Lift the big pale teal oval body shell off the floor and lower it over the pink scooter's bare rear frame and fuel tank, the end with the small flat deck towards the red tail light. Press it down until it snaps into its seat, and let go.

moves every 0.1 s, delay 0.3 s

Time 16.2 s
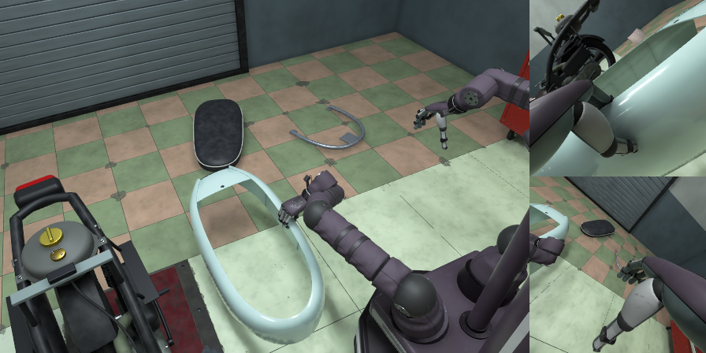C543 R630717536500600500458500591114t515476637i521609641m504609641r487610636l472611618e712671454 L506829542477597496590523537027t519499641i520451641m504462636r488460635l472442621e529741469

R501498499 L501493499e508499508
R501495499e500496502 L500490500e506496506
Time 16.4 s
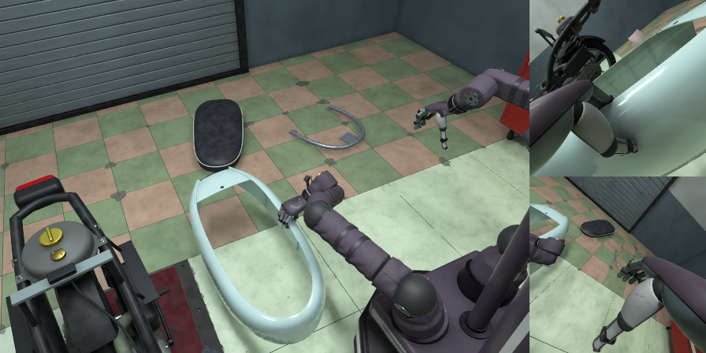C543 R630717536500600500458500591114t515476637i521609641m504609641r487610636l472611618e712671454 L506829542475597494590526536027t520499641i520451641m504462636r488460635l472443621e529743470

R501491499e500491502 L500485499493500511500e505491505
R501486499e500485502 L500480499e505486505
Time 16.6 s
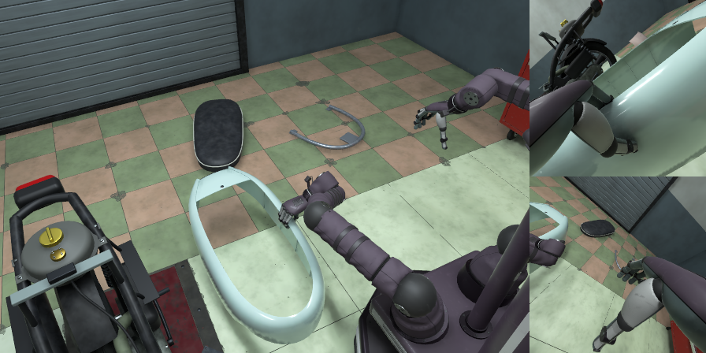C543 R630717536500600500458500591114t515476637i521609641m504609641r487610636l472611618e712671454 L506829542473596493589528536028t519499641i520451641m504462636r488460635l472443621e530743470

R500482499e499481501 L500476499493499512500e506481505
R501477499e499477501 L500472500e506477506
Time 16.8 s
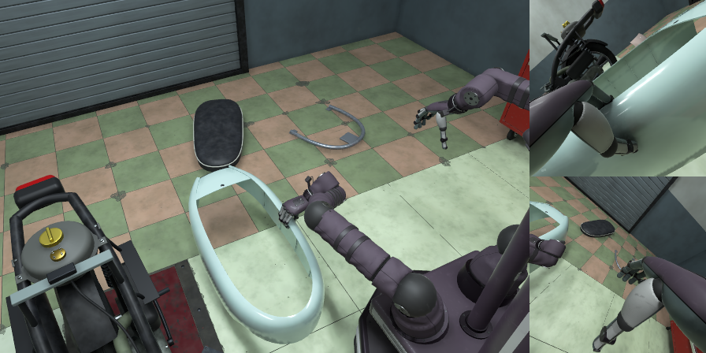C543 R630716536500600500458500591114t515476637i521609641m504609641r487610636l472611618e712669454 L506828542472596493589529536028t520499641i520451641m504462636r488460635l472443621e530742470

R501472500e499474501 L501467500493499511500e506473505
R501468499e499472501 L501463500e505469504
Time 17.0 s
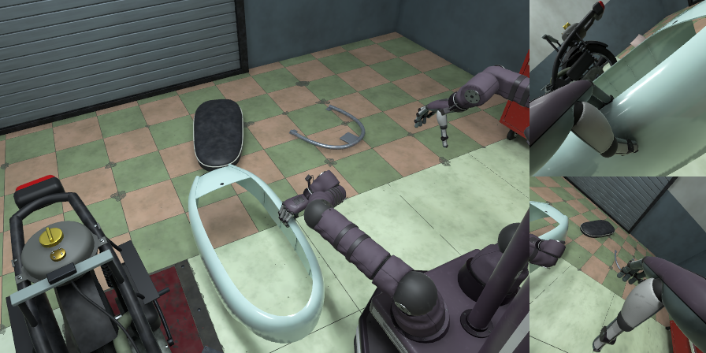C543 R630713535500600500458500591114t515476637i521609641m504609641r487610636l472611618e712666454 L505825542471596493589529536028t520499641i520451641m504462636r488460635l472443621e530739470

R501465499e498472501 L501461500e505467504
R501468499e498472501 L501463500e505468504
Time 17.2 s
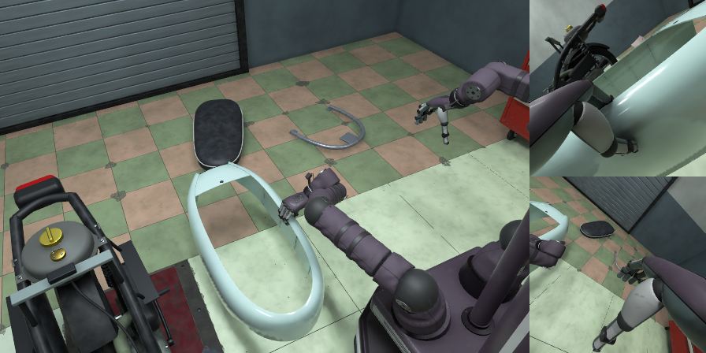C543 R630709536500600500458500591114t515476637i521609641m504609641r487610636l472611618e712662454 L505821542471595493588530536028t520499641i520451641m504462636r488460635l472443621e530735470

R501469500e498472501 L501465500e505469504
R501472500e498472501 L500466500e504471504
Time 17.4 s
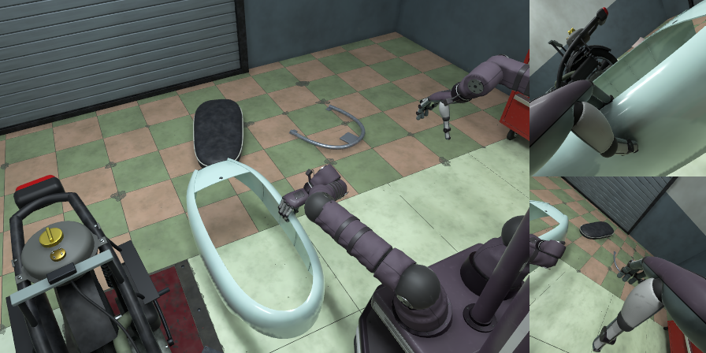C543 R630704536500600500458500591114t515476637i521609641m504609641r487610636l472611618e712657454 L505816542470595493588530536028t520499641i520451641m504462636r488460635l472443621e530729470

R501472499e499472501 L500467500e504471504
R501472499e499472501 L500467500e504471504
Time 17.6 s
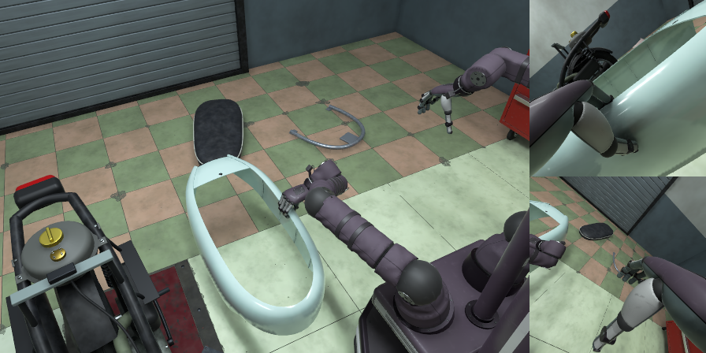C543 R630698536500600500458500591114t515476637i521609641m504609641r487610636l472611618e712652454 L505810542470595493588530536028t520499641i520451641m504462636r488460635l472443621e530724470

R501471499e499472501 L501467500e505470504
R501471499e498472501 L501466500e505470504
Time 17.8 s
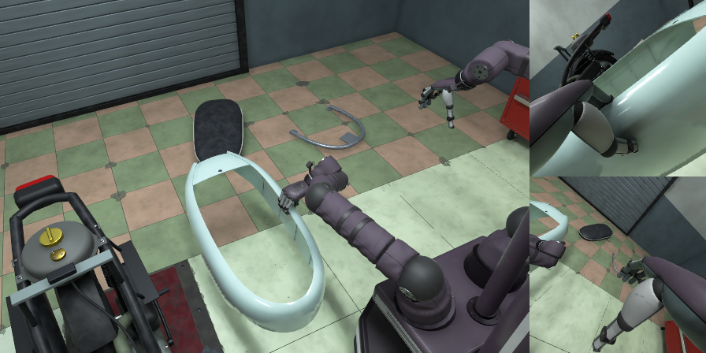C543 R630693536500600500458500591114t515476637i521609641m504609641r487610636l472611618e712648454 L505805542470595493588530536028t520499641i520451641m504462636r488460635l472443621e530720470

R501472499e499472500 L501467500e505471504
R501472499e499472500 L501467500e504471504
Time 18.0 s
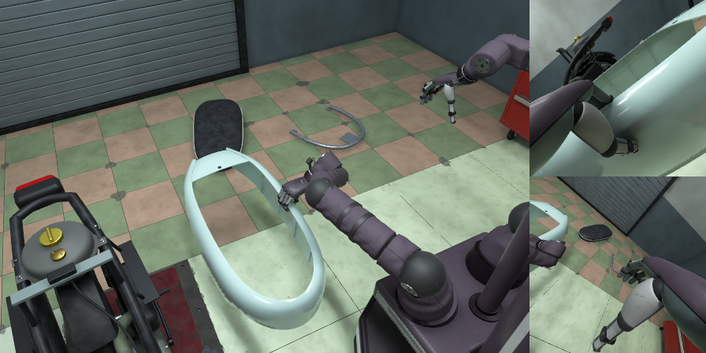C543 R630689536500600500458500591114t515476637i521609641m504609641r487610636l472611618e712643454 L505801542470595493588530536028t520499641i520451641m504462636r488460635l472443621e530715470

R501472499e499472501 L501467500e504471504
R501471499e498472501 L501466500e504470504
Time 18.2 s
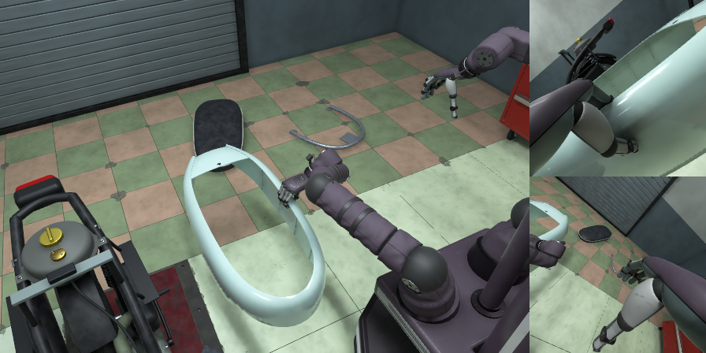C543 R630684536500600500458500591114t515476637i521609641m504609641r487610636l472611618e712638454 L505796542470595493588530536028t520499641i520451641m504462636r488460635l472443621e530710470

R501470499e498472501 L500465500e504470504
R501470499e498472501 L500465500e504470504
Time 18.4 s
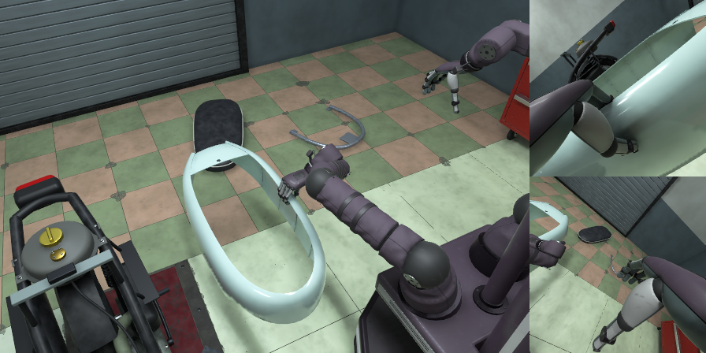C543 R630679536500600500458500591114t515476637i521609641m504609641r487610636l472611618e712633454 L505791542470595493588530536028t520499641i520451641m504462636r488460635l472443621e530705470

R501471499e498472501 L500466500e505470504
R501472499e498472501 L501467499e505471504
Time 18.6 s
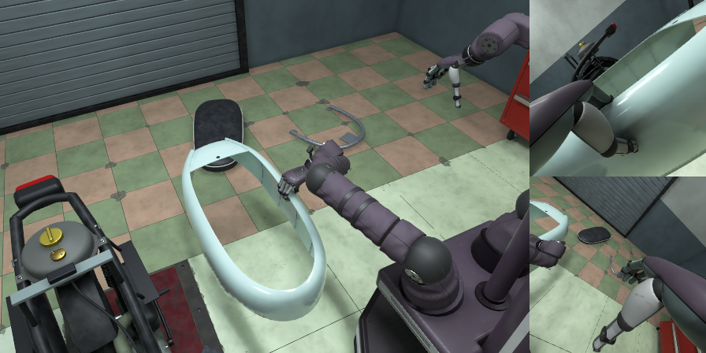C543 R630674536500600500458500591114t515476637i521609641m504609641r487610636l472611618e712628454 L506786542470595493588530536028t520499641i520451641m504462636r488460635l472443621e530700470

R501473499e498472501 L501468499e505471504
R501472499e498472501 L501467500e504471504
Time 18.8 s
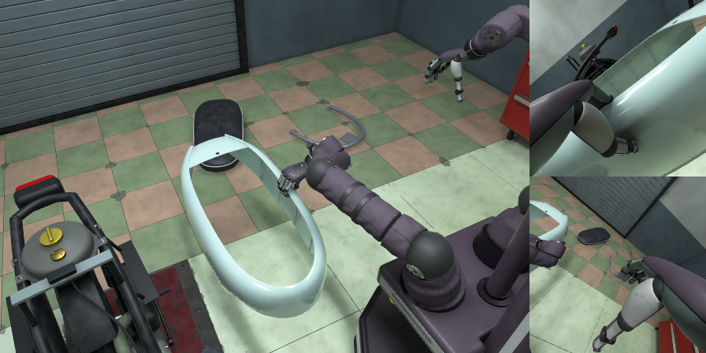C543 R630669536500600500458500591114t515476637i521609641m504609641r487610636l472611618e712623454 L505781542470595493588530536028t520499641i520451641m504462636r488460635l472443621e530695470

R501471499e498472501 L501466500e505471504
R501471499e499472501 L501466500e505471504
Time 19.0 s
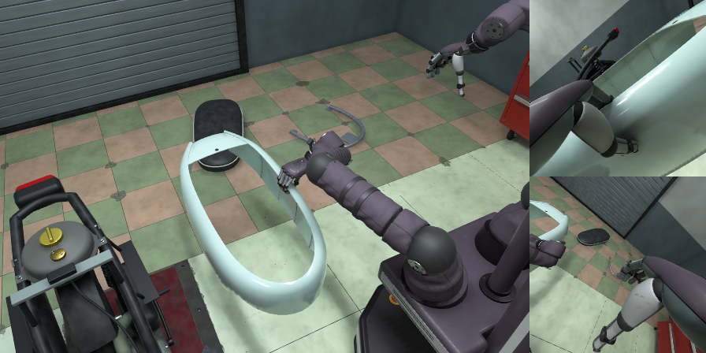C543 R630664536500600500458500591114t515476637i521609641m504609641r487610636l472611618e712619454 L505776542470595493588530536028t520499641i520451641m504462636r488460635l472443621e530690470

R501471499e499472501 L501466500e505471504
R501472499e499472501 L501467500e505471504
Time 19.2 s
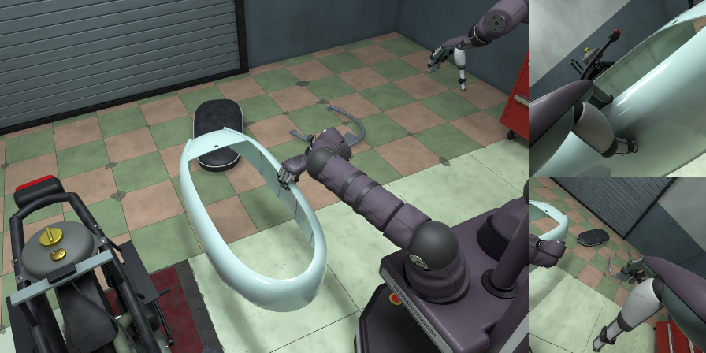C543 R630660536500600500458500591114t515476637i521609641m504609641r487610636l472611618e712614454 L505772542470595493588530536028t520499641i520451641m504462636r488460635l472443621e530686470

R501472499e498472501 L500467500e505471504
R501473499e498472501 L501469499e505472504
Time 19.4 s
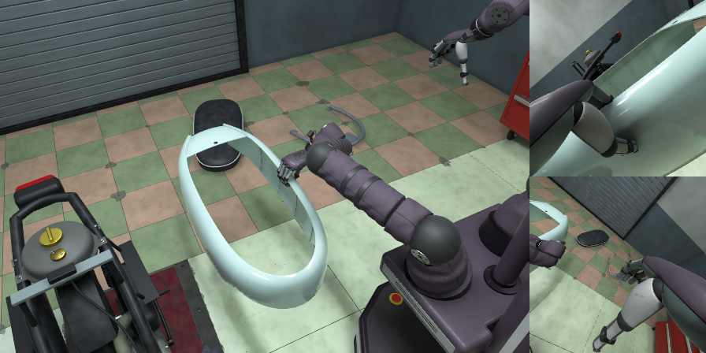C543 R630655536500600500458500591114t515476637i521609641m504609641r487610636l472611618e712609454 L505767542470595493588530536028t520499641i520451641m504462636r488460635l472443621e530681470

R501476499e499472501 L501471499e505474505
R501480499e499475501 L501476500e505478505
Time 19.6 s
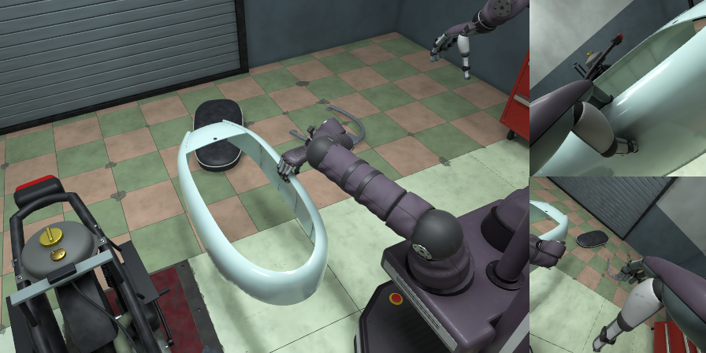C543 R630650536500600500458500591114t515476637i521609641m504609641r487610636l472611618e712604454 L505762542470595493588530536028t520499641i520451641m504462636r488460635l472443621e530676470

R501485499e499482500 L501481500e505487505
R501490499e498490500 L501486500e505493505
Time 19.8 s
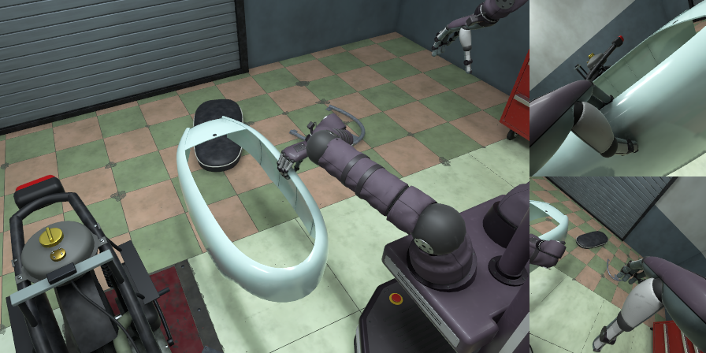C543 R630645536500600500458500591114t515476637i521609641m504609641r487610636l472611618e712599454 L505757542470595493588530536028t520499641i520451641m504462636r488460635l472443621e530672470

R501495499 Le505494504
Le505495504
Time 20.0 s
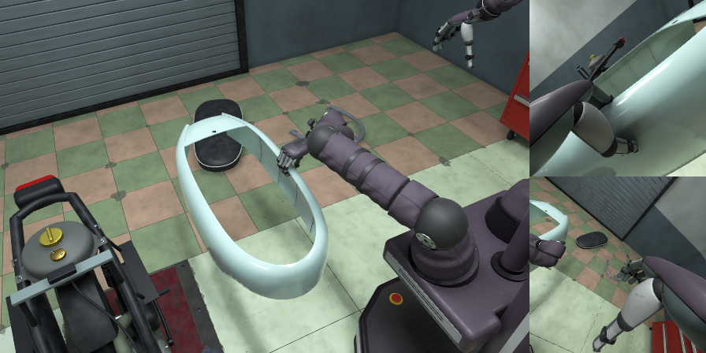C543 R630642536500600500458500591114t515476637i521609641m504609641r487610636l472611618e712596454 L505754542470595493588530536028t520499641i520451641m504462636r488460635l472443621e530669471

L500493499e505495504
Le505496504
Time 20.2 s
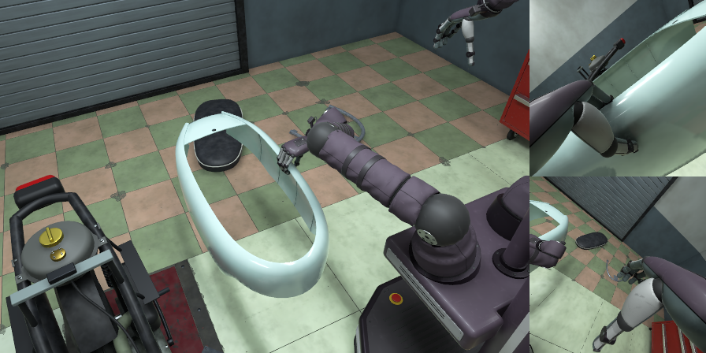C543 R630641536500600500458500591114t515476637i521609641m504609641r487610636l472611618e712595454 L506753542470595492588530536028t520499641i520451641m504462636r488460635l472443621e530668471

Le505496504
Le505496504
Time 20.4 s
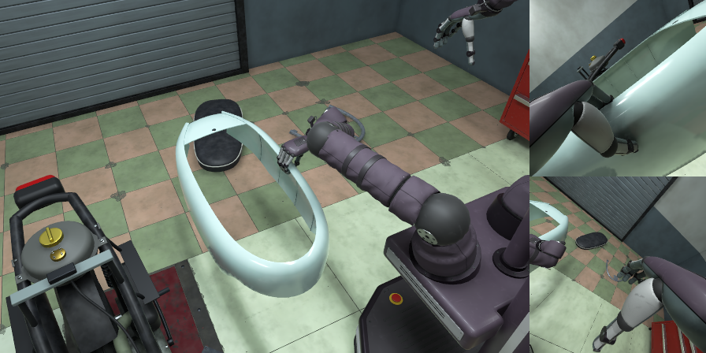C543 R630641536500600500458500591114t515476637i521609641m504609641r487610636l472611618e712595454 L505753542470595492588530536028t520499641i520451641m504462636r488460635l472443621e530668470

Le505496504
Le505496504
Le505496504
L500490498e504493503
L498485497e503490501
L496478496e501485499
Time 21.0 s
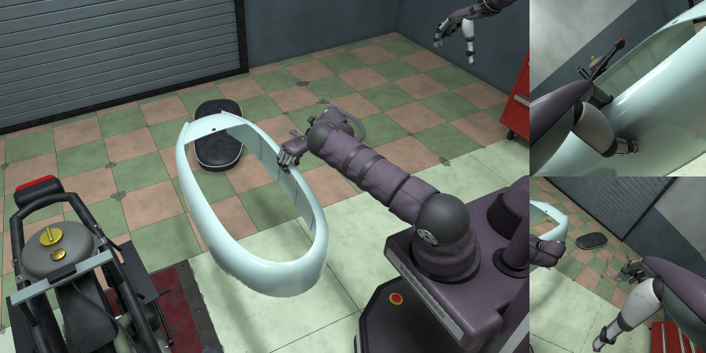C543 R630641536500600500458500591114t515476637i521609641m504609641r487610636l472611618e712595454 L505753542470595493588530536028t520499641i520451641m504462636r488460635l472443621e530668470

Re498500501 L495472494493499511500e499486497
L493465493e498482495
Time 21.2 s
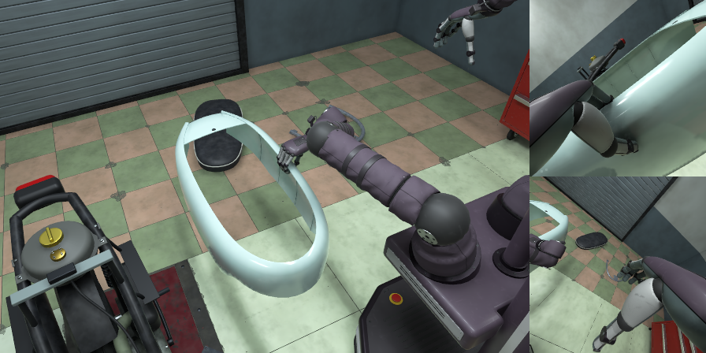C543 R630641536500600500458500591114t515476637i521609641m504609641r487610636l472611618e712595454 L505752541470595493588530536028t520499641i520451641m504462636r488460635l472443621e530667470

Re499500501 L492459491e498477493
L490452490493498511500e503463493
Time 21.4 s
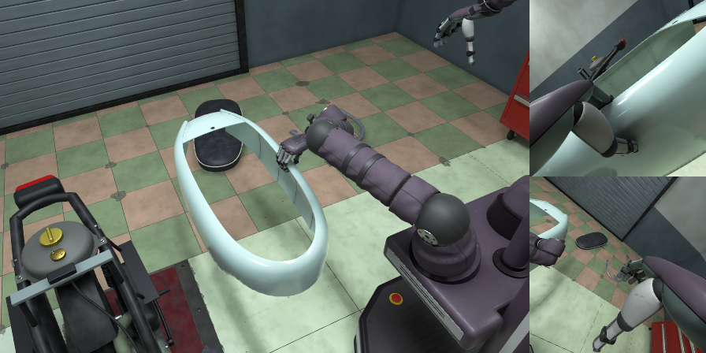C543 R630641536500600500458500591114t515476637i521609641m504609641r487610636l472611618e712595454 L504748541470595493588530536028t520499641i521451641m504462636r488460635l472443621e529664469

Re499506501 L489447488e506459491
L488439487e506457487
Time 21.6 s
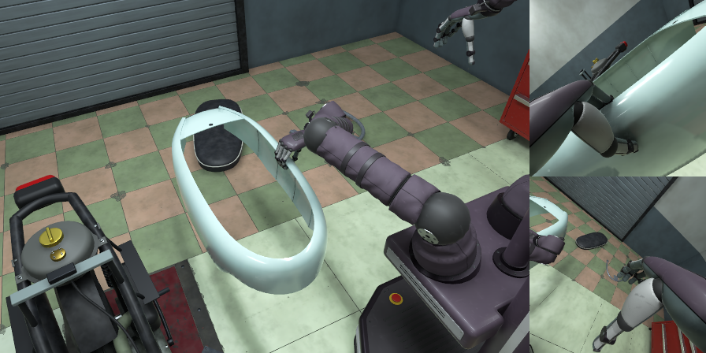C543 R630641536500600500458500591114t515476637i521609641m504609641r487610636l472611618e712593454 L502742539470595493588531536028t520499641i521451641m504462636r488460635l472443621e527661467

Re498506501 L486435486493498510500e506459483
L485431485e511454483
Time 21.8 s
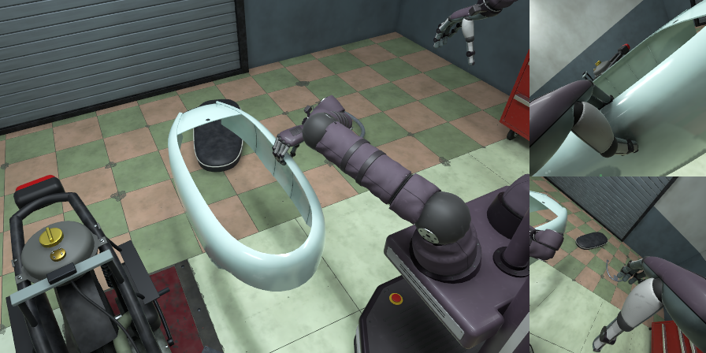C543 R630641536500600500458500591114t515476637i521609641m504609641r487610636l472611618e712593454 L500735538469595492588531536028t520499641i521451641m504462636r488460635l472443621e527654465

Re497505501 L485430485493498510500e514455483
L485428484494498510500e513459482
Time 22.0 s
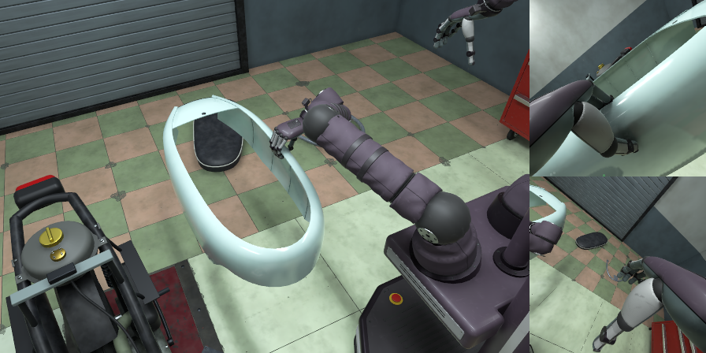C543 R630641536500600500458500591114t515476637i521609641m504609641r487610636l472611618e713593454 L498725535469595492588532536028t520499641i521451641m504462636r488460635l472443621e526647461

L485428484e511465481
L484428484494498510500e510469481
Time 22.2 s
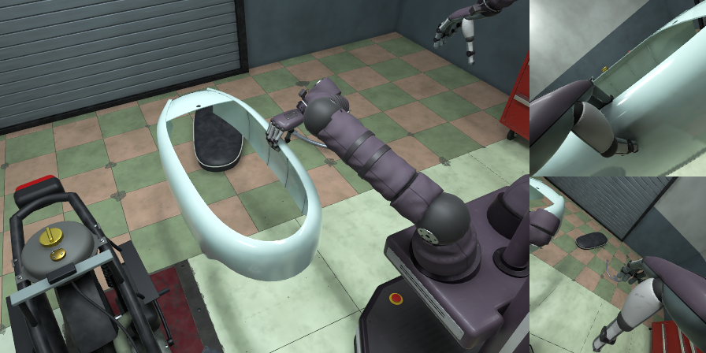C543 R630641536500600500458500591114t515476637i521609641m504609641r487610636l472611618e712594454 L495714533469595491588532537028t520499641i521451641m504462636r488460635l472443621e528638458

L484429484493498510500e511473482
L483430483493498510500e511476482
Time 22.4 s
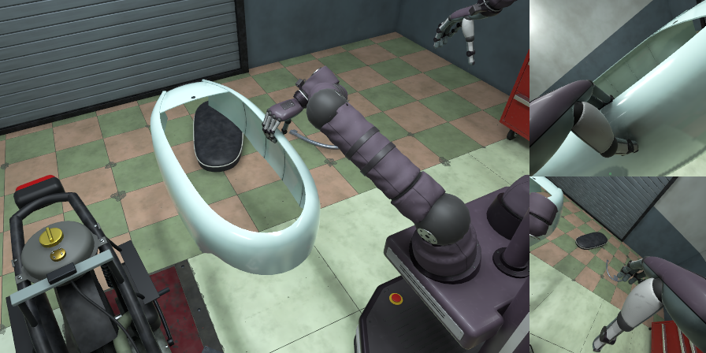C543 R630641536500600500458500591114t515476637i521609641m504609641r487610636l472611618e712594454 L492703531469595491587532537028t520499641i521451641m504462636r488460635l472443621e528632454

L482431481e511478482
L478435476493498510500e509480480
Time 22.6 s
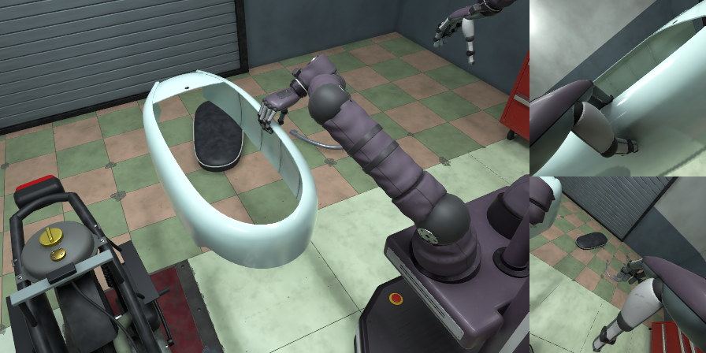C543 R630641536500600500458500591114t515476637i521609641m504609641r487610636l472611618e712594454 L489692528469595491587532538028t520499641i521451641m504462636r488460635l472443621e529626450

L474439472e507482478
L468447466494498510500e505483476
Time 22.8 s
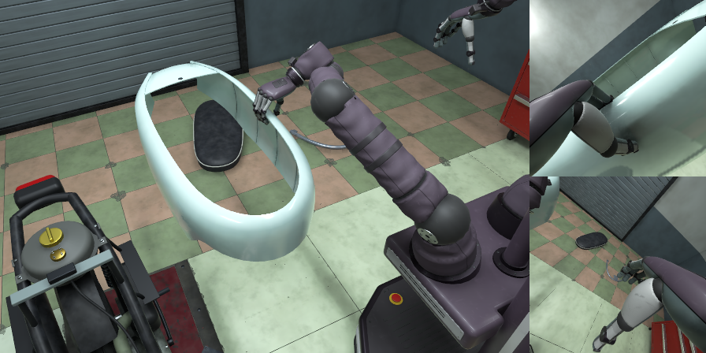C543 R630641536500600500458500591114t515476637i521609641m504609641r487610636l472611618e712594454 L486681525469595490587532538028t520499641i521451641m504462636r488460635l472443621e530622446

L463455462e503485474
L459466457494498509500e501488472
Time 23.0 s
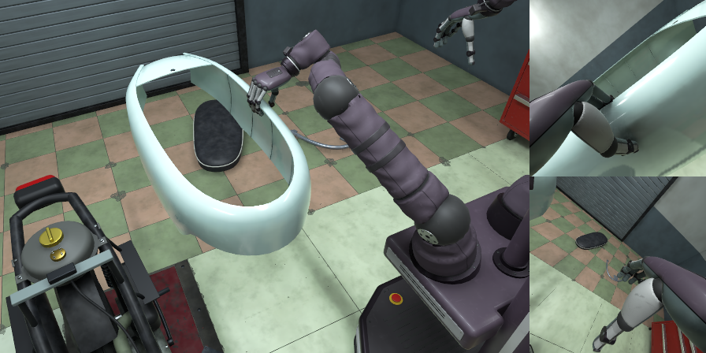C543 R630641536500600500458500591114t515476637i521609641m504609641r487610636l472611618e712594454 L481672521469595490586532539028t520499641i520451641m504462636r488460635l472443621e531618442

L456475454e500490472
L455483452494498510500e499492473
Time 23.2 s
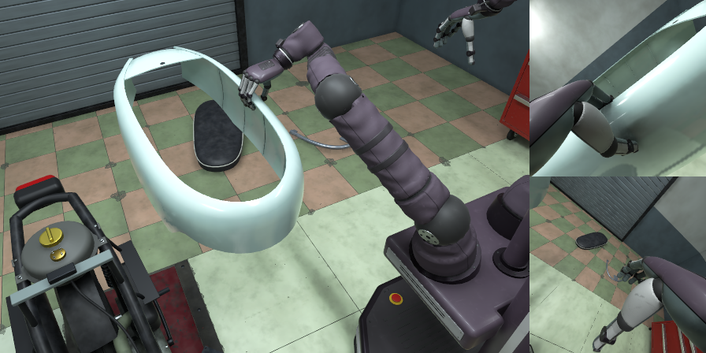C543 R630641536500600500458500591114t515476637i521609641m504609641r487610636l472611618e712594454 L475664515469594490586533540028t520499641i521451641m504462636r488460635l472443621e531615437

L454488451e498493474
L454491451e497495476
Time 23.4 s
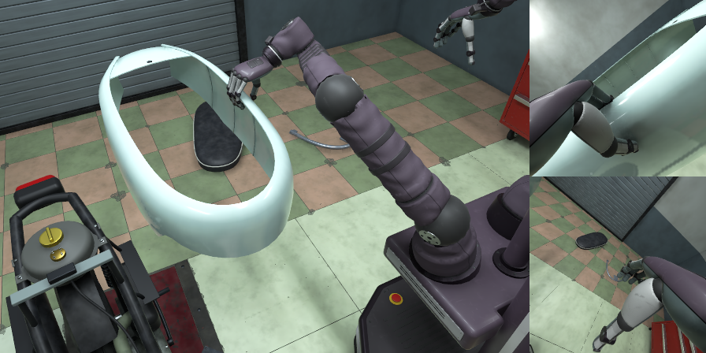C543 R630641536500600500458500591114t515476637i521609641m504609641r487610636l472611618e712595454 L466661508469595489586532540028t520499641i520451641m504462636r488460635l472443621e530613432

L454492451493499510500e497497478
L455493451e497499481
